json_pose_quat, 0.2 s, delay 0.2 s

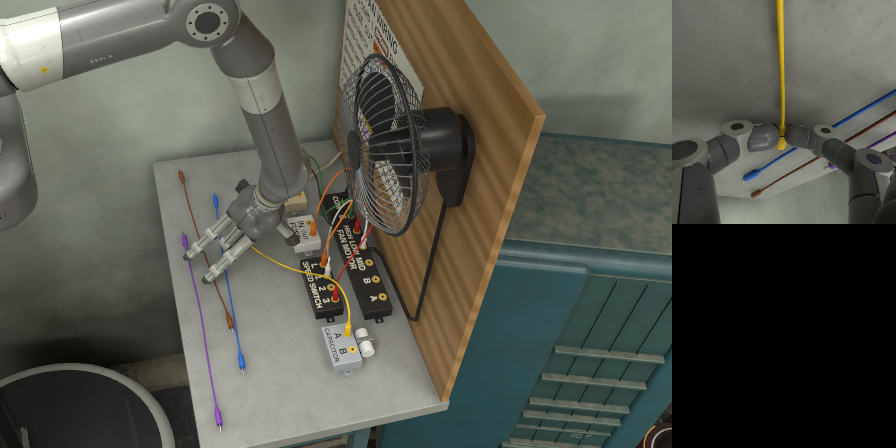R 512 81 5, -25 31 -92, -88 -48 8, 4, tips 0 -16 157, 30 122 159, 0 10 160, -30 119 162. Base. Camera 222 -960 1211, 30 61 -73, 93 -37 7
{"arm": {"position": [0.512, 0.081, 0.005], "rotation": [0.068, -0.839, 0.506, 0.189], "gripper": 0.004, "thumb": [0.000, -0.016, 0.157], "index": [0.030, 0.122, 0.159], "middle": [0.000, 0.010, 0.160], "ring": [-0.030, 0.119, 0.162]}, "base": [0.000, 0.000, 0.000]}

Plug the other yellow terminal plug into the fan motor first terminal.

{"arm": {"position": [0.510, 0.080, 0.007], "rotation": [0.066, -0.838, 0.507, 0.191], "gripper": 0.000, "thumb": [0.000, -0.002, 0.150], "index": [0.030, 0.112, 0.167], "middle": [0.000, -0.012, 0.144], "ring": [-0.030, 0.109, 0.169]}}
